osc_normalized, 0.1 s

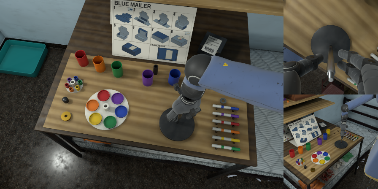R 600 -366 919, 0 0 -100, 40 -91 0, 34, tips 0 -29 177, 15 27 178, -15 28 178. Base. Camera 268 -207 1797, 44 1 -90, 0 -100 -1

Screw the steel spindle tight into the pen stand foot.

[0.000, 0.000, 0.000, 0.000, 0.000, 0.000, 0.67, 0.000, 0.000, 0.000, 0.000, 0.000, 0.000, 0.000, 0.000, 0.000, 0.000, 0.000, 0.000]
